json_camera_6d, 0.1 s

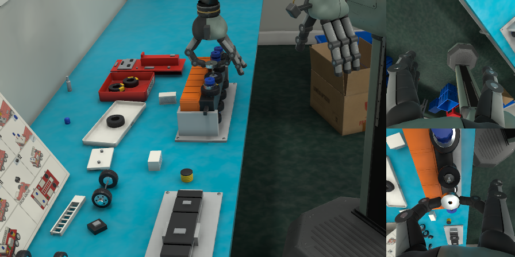R 50 -166 1607, 7 88 48, 99 1 -16, 29, tips 0 -25 128, 23 84 143, 0 21 130, -23 79 145. L 270 -154 1246, 7 87 49, -49 -39 78, 126, tips 0 76 145, 23 -74 147, 0 -74 147, -23 -74 147. Base. Camera 808, -7 -87 -49
{"right": {"position": [0.050, -0.166, 1.607], "rotation": [0.149, -0.483, 0.863, 0.987, 0.013, -0.163], "gripper": 0.029, "thumb": [0.000, -0.025, 0.128], "index": [0.023, 0.084, 0.143], "middle": [0.000, 0.021, 0.130], "ring": [-0.023, 0.079, 0.145]}, "left": {"position": [0.270, -0.154, 1.246], "rotation": [-0.870, 0.293, -0.396, -0.487, -0.395, 0.779], "gripper": 0.126, "thumb": [0.000, 0.076, 0.145], "index": [0.023, -0.074, 0.147], "middle": [0.000, -0.074, 0.147], "ring": [-0.023, -0.074, 0.147]}, "base": [0.000, 0.000, 0.000]}

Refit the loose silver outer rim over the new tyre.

{"right": {"position": [0.052, -0.168, 1.620], "rotation": [0.149, -0.486, 0.861, 0.987, 0.013, -0.163], "gripper": 0.014, "thumb": [0.000, -0.017, 0.125], "index": [0.023, 0.088, 0.140], "middle": [0.000, 0.008, 0.124], "ring": [-0.023, 0.080, 0.144]}, "left": {"position": [0.270, -0.154, 1.246], "rotation": [-0.870, 0.293, -0.396, -0.487, -0.395, 0.779], "gripper": 0.126, "thumb": [0.000, 0.076, 0.145], "index": [0.023, -0.074, 0.147], "middle": [0.000, -0.074, 0.147], "ring": [-0.023, -0.074, 0.147]}, "base": [0.000, 0.000, 0.000]}
